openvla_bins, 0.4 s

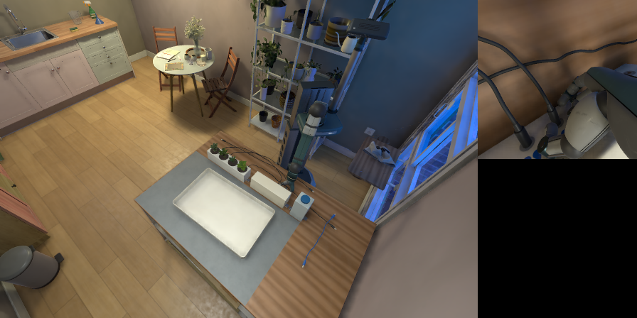R 293 222 1506, -69 48 54, 67 71 23, 19, tips 17 23 106, 17 70 108, 6 44 68. Base. Camera 2159, 2 -63 -77

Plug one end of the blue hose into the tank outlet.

168 130 103 110 134 131 46 128 128 128 128 126 128 128 127 132 128 128 128
